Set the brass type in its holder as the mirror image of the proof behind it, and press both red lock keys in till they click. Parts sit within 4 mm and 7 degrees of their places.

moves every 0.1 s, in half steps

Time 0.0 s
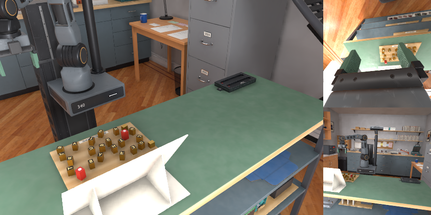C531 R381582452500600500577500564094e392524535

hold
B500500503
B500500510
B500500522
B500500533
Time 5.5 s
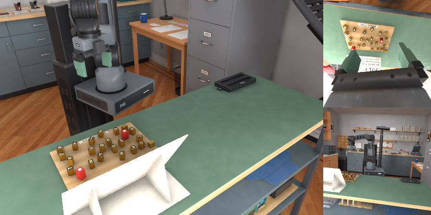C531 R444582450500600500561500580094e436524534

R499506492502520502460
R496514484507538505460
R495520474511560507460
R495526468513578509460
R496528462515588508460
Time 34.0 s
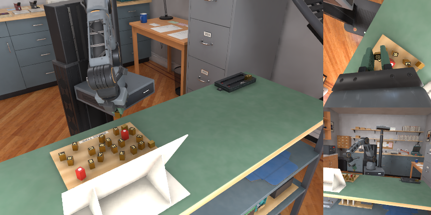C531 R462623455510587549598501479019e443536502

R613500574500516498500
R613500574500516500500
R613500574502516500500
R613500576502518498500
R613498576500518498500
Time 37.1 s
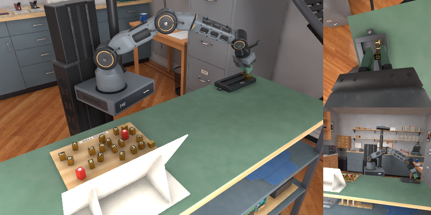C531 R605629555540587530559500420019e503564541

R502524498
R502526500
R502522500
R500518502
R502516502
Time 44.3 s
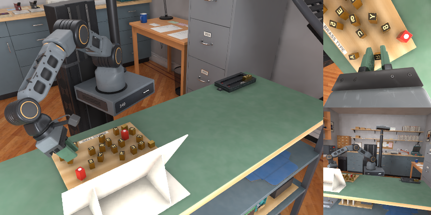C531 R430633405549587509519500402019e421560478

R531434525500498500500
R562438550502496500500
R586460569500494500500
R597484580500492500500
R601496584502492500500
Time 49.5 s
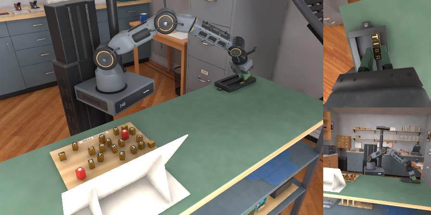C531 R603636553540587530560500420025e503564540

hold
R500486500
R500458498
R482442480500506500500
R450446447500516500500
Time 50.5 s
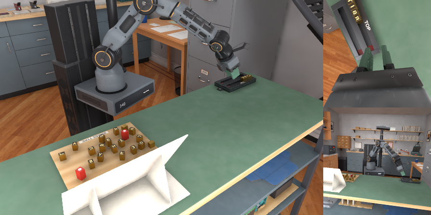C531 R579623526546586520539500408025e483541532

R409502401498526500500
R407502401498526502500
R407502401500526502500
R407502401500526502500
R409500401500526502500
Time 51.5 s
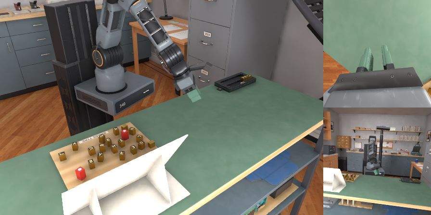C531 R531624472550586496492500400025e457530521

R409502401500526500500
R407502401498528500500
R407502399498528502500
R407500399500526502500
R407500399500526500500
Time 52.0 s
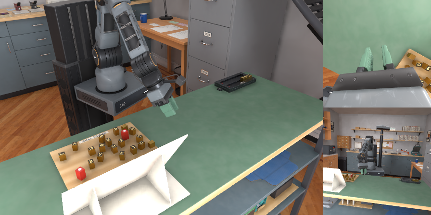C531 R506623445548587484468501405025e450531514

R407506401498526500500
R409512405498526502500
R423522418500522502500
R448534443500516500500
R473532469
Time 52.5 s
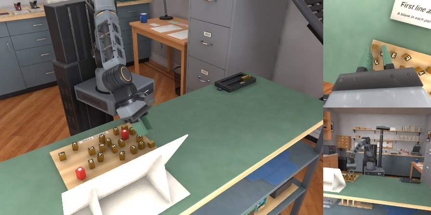C531 R486627424544587476450501413025e445536502

R489518487
hold
hold
hold
R500508500500502502500
R502516502
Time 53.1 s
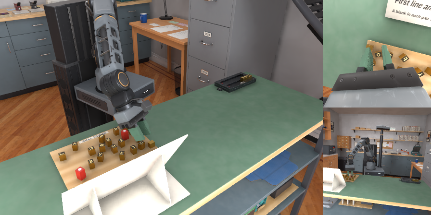C531 R484631421543587474448500415025e445537500

R502522502500500500500
R500524500
R498520500
R500514500
R500508500
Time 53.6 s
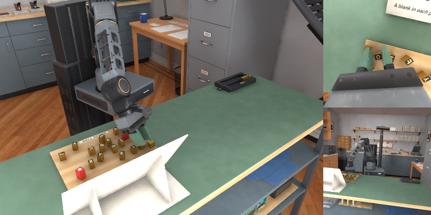C531 R484636422543587474448500415025e446539498

R500506500500500500475
hold
hold
hold
hold
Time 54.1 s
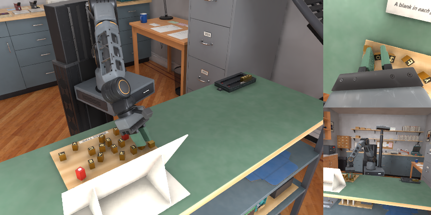C531 R484637421543587474448500415019e446539497

hold
R500496500
R500472500
R507448505
R529436531500492500500
R557440558500484500500
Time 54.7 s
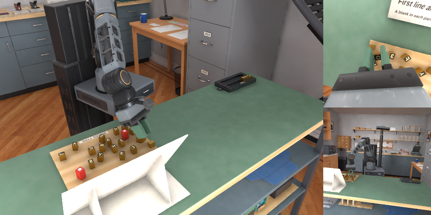C531 R487628424543587475450500414019e446535503

R577462580500478500500
R586486591500474500500
R591498595500474500500
R591498597502474500500
R591498597502474500500
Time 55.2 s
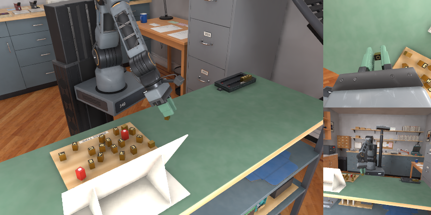C531 R509622449547587485470500405019e450530516

R591500595500472498500
R591500597500472498500
R591500597502474500500
R591500597502474500500
R591502597500474498500
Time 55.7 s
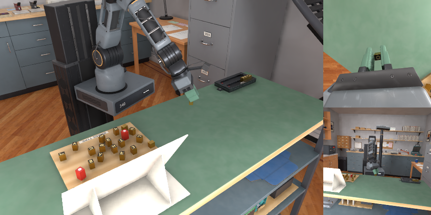C531 R533622476549587497495500400019e457530522

R591500597500474498500
R591500597502472500500
R591500597502472500500
R591500597500474498500
R591500597500474498500
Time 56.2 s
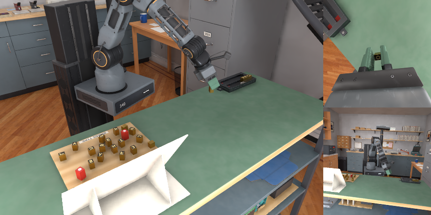C531 R557623503549587509519500402019e468533527

R591500597502474500500
R591500597502474500500
R591500597500474498500
R591500595500474498500
R589502595502474500500
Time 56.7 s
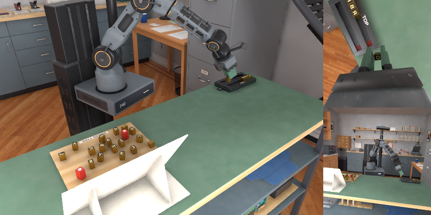C531 R581622529545587521542499409019e484542533

R589506595502474500500
R584512590502476498500
R564524568500482498500
R539532542500488498500
R518524518
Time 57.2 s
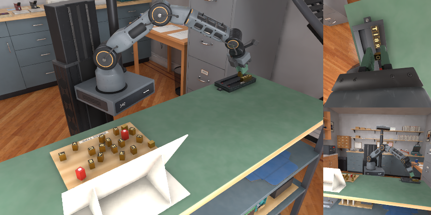C531 R598627550540587529559500419019e498556539

R506510503502498500500
R502500498
hold
R500502500
R500512500
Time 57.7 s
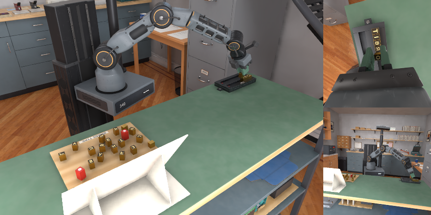C531 R599628550540587530559500420019e499558539

R500522498500498500500
R502524498
R502522500
R502518502
R502516502
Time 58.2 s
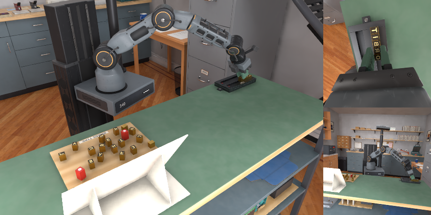C531 R600634550540587530560500420019e501560539

R502510500
R500502500
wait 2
R500500500500500500510
R500500500500500500506
hold
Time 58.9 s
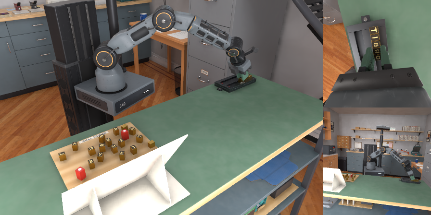C531 R600636551540587530560500420019e502561539

hold
hold
hold
R498484498
R498458496
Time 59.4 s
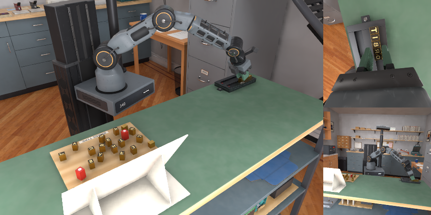C531 R600634551540587530560500420025e501560539

R480444478498492500500
R448450445494478505500
R421466418493468509500
R412486407493464509500
R407498403493462509500
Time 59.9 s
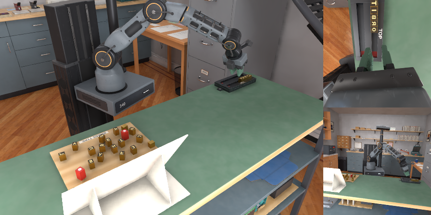C531 R585624535530590533575499434025e492550532

R405502402493460509500
R405502402491460507500
R403504402488462505500
R403502402488462505500
R405502402489460507500
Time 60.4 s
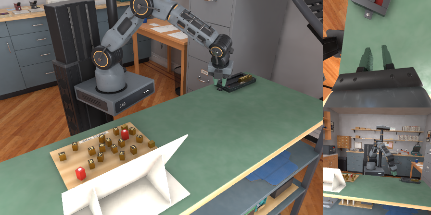C531 R560624508513594532593499464025e482543522

R403504400488460505500
R403504400488462503500
R403502400488462503500
R405502398488462503500
R403504398488460501500
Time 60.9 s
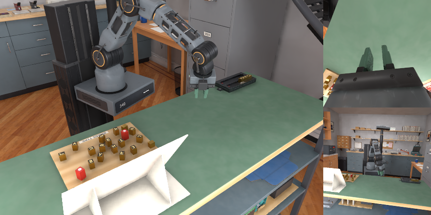C531 R535625480501597525600499500025e473540513

R403504398488460501500
R405502398488462499500
R407502397488462499500
R407502399488462497500
R407504399488462497500
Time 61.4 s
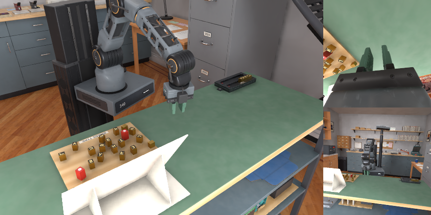C531 R512625455496599515595499532025e464540505

R407508397490464497500
R411514399489464495500
R423526416492470497500
R448538443494480499500
R475536471496488498500
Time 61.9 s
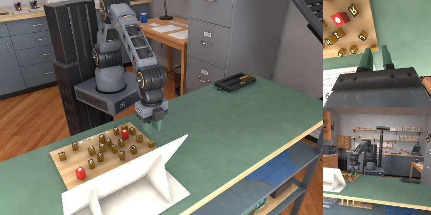C531 R489631430496600506580499560025e457544495

R491520487
hold
hold
hold
R498508498
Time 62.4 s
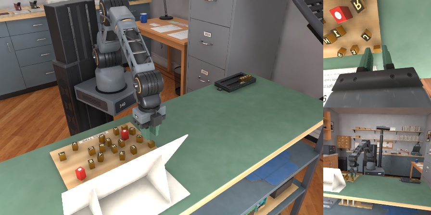C531 R488633428497600504579500561025e457545494

R498516496500502500500
R498524498
R500526500
R500522500
R500514500
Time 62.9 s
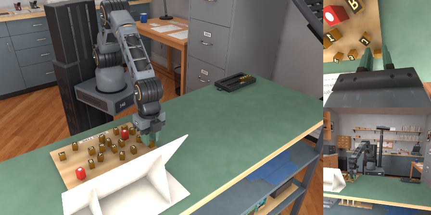C531 R488639428497600504579500561025e458547492

R500508500
R500506500500500500475
hold
hold
hold
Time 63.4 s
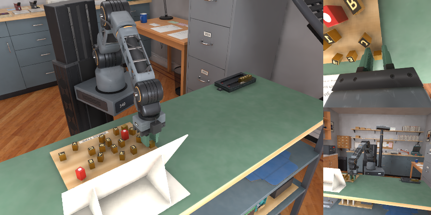C531 R488640428497600505579500561021e458547491

hold
hold
R500494500
R500472500
R505446506500498500500
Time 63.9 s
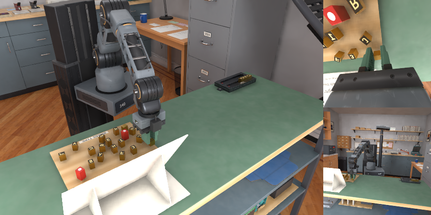C531 R488636428497600505579500561019e458546492

R527436531500488500500
R553440561500478500500
R573462583500470500500
R580486592500464500500
R582498594500462500500
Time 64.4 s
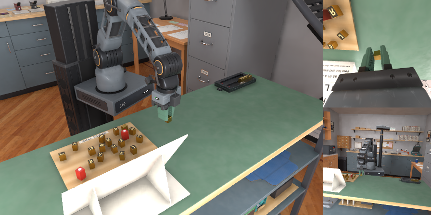C531 R504626447496600503562500579019e461538505

R585500596500462500500
R585500598502464500500
R585500596502464500500
R587500595502462500500
R587500595500462500500
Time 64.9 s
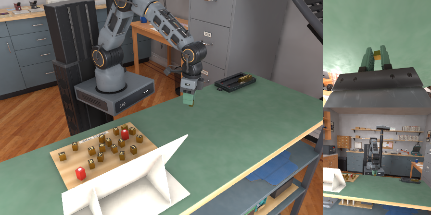C531 R527626474494600501531500595019e468536516

R586502593500464500500
R588502593502464498500
R591500595502462498500
R589500595502462500500
R589500595500462500500
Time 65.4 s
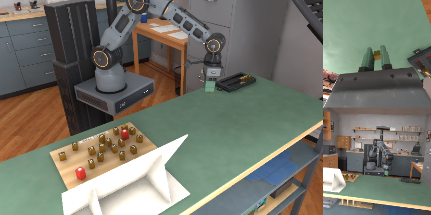C531 R550626500494600500496500600019e479540525

R588502593500464500500
R591502595502464498500
R593502595502462498500
R591500595502462500500
R590502593500464500500
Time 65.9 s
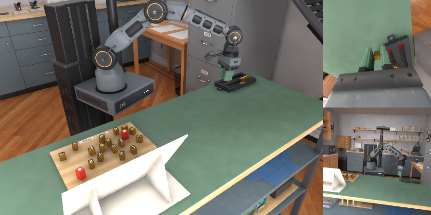C531 R574625526494600498462500592019e494551534

R588506591500466498500
R584512586502466498500
R566522567502472498500
R545530543500482500500
R522522520500492500500
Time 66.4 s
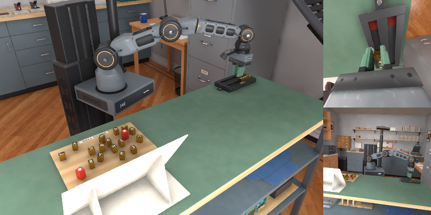C531 R590630544495600497441500581019e508574543

R509510505
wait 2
R500500500
hold
R500502500
R498508498
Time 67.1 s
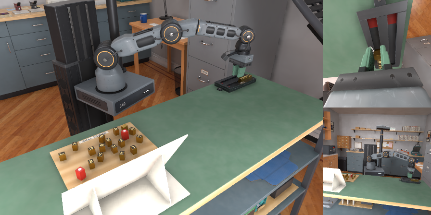C531 R591631544495600497441500581019e509576543

R498516496500502500500
R498520496
R500522498
R500520500
R502520502
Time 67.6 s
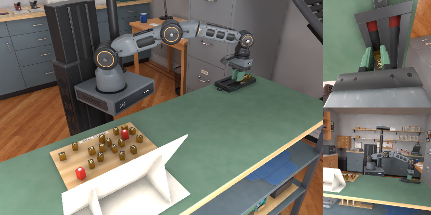C531 R591636544495600497442500581019e509577543

R502518502
R500514500
hold
R500502500
hold
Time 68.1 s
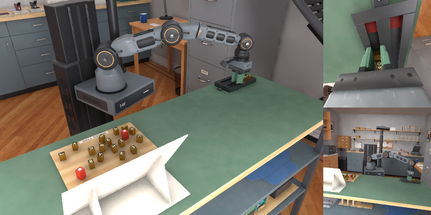C531 R591639544496600497441500581019e510578543

hold
R500502500500500500510
R500502500500500500506
hold
hold
R500486498
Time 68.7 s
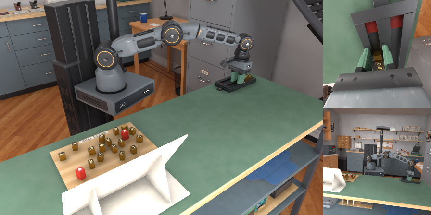C531 R591639544495600497441500581029e510578543

R498460498
R480440486500512500500
R448438463496532504500
R417452442497550508500
R400474432497560510500
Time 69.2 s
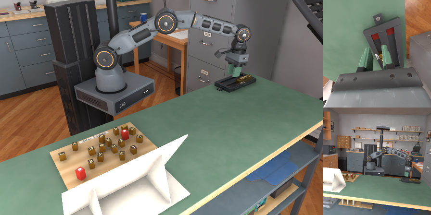C531 R584628539493600496455500589025e502561540

R394490427497566512500
R394496427497566512500
R394498427499566512500
R393498425501568514500
R397498425503568514500
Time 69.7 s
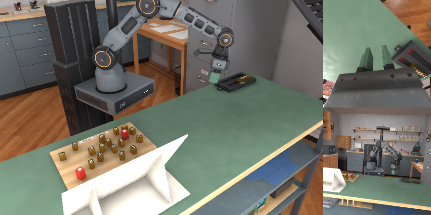C531 R553625517482598504521500598025e486544531

R399498424505566512500
R401498424505566512500
R401498422505568512500
R401498422507568509500
R403498422509566509500
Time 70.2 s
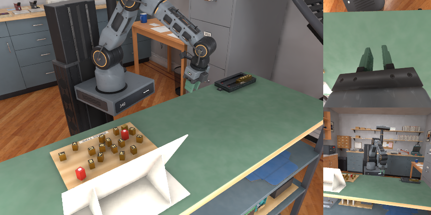C531 R527625495481596522574500567025e472536521

R405498420511566507500
R405500418511566507500
R405498418511566505500
R407498417510566503500
R406498415510566501500
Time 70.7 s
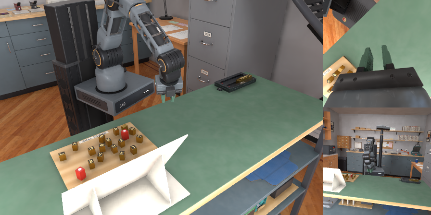C531 R501624473496592540599499511025e459535511

R406500413510566501500
R406504413510564499500
R406510415510562497500
R420518426508554497500
R444532448506538499500
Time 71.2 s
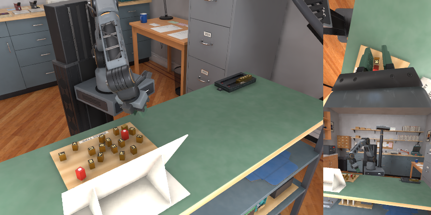C531 R477626450523587543589499454025e446538498

R471534471504522500500
R489518487
hold
hold
hold
